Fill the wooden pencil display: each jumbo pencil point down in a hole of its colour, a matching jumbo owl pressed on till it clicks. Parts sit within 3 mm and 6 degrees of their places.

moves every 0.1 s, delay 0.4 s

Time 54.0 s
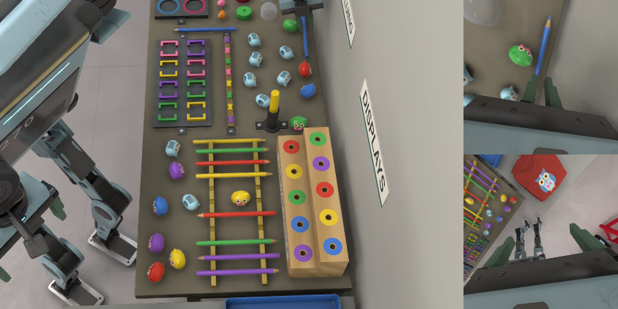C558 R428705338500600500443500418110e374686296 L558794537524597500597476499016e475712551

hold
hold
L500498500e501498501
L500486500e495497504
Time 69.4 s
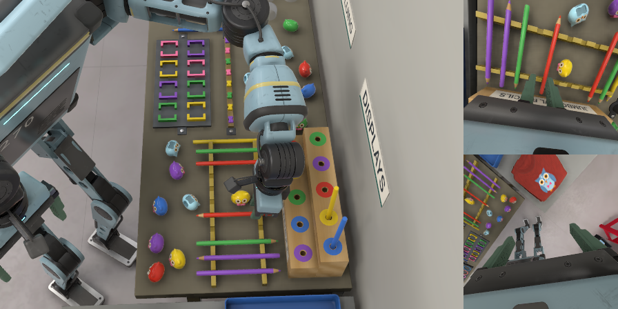C558 R428705338500600500443500418110e374686296 L516787393477597501498499600020e512711464

L494502502500500505500
Le500498499
L500500500500500500500
hold
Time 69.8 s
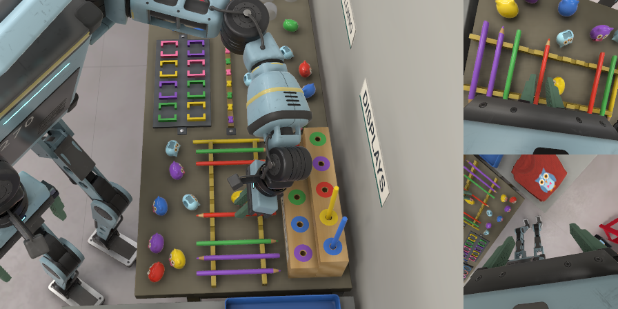C558 R428705338500600500443500418110e374686296 L508791395454589499497499600020e512719466

L500502500
L500509500
L500516500
L501517500
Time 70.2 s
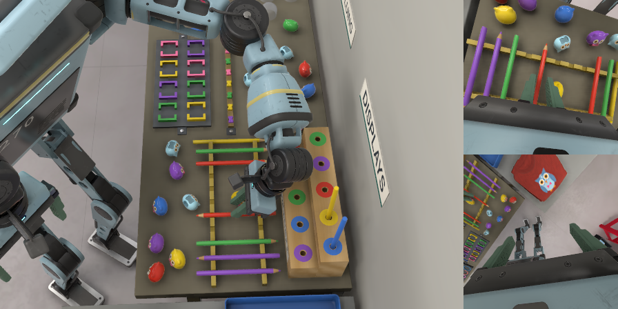C558 R428705338500600500443500418110e374686296 L506791396450586499497499600020e512719466

L501515500
L500510500
L500504500
L500501500
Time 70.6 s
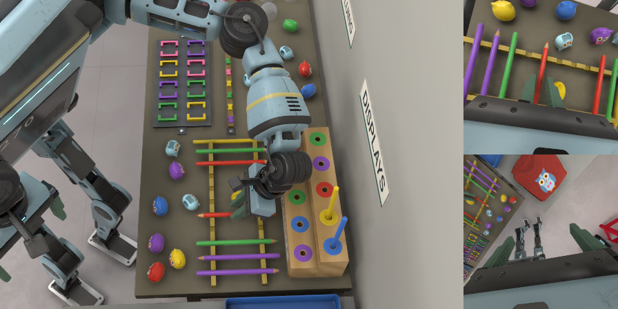C558 R428705338500600500443500418110e374686296 L506795396450586499497499600020e511721465

hold
L500500500500500500487
L500500500
hold
